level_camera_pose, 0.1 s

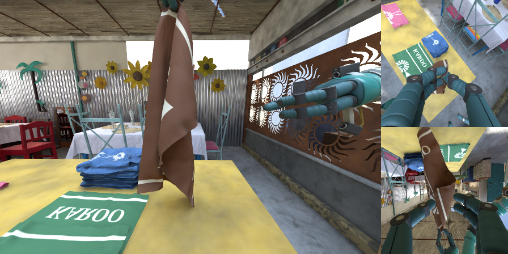R 172 4 249, -97 24 7, -7 1 -100, 34, tips 0 -26 146, 12 25 147, -12 25 146. L -36 -209 296, -32 83 45, 65 -16 75, 0, tips 0 4 146, 12 -5 147, -12 -5 148. Base. Head 0 10. Camera 1097, 0 17 98, 100 0 0
R543501312403524507493501400034t500500500i500500500m500500500 L491448324468583545565484575000t500500500i500500500m500500500 B500500500 E500500

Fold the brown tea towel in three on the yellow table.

L491448324468583545565485575000t500473482i500520489m500523487
